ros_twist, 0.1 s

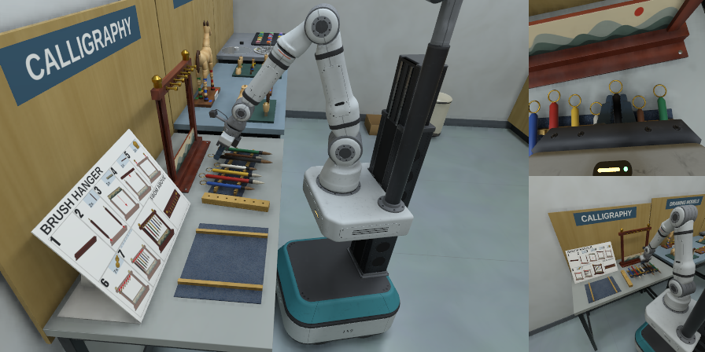R 498 -156 37, 43 -16 -89, -34 -94 0, 13. Base. Camera 507 957 687, -14 -82 -56, -99 16 2

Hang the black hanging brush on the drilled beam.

twist: {linear: {x: 0.035, y: 0.029, z: 0.151}, angular: {x: -0.07, y: -0.39, z: 0.04}}
gripper: {position: 0.000}
cmd_vel: {linear: {x: 0.000, y: 0.000}, angular: {z: 0.00}}
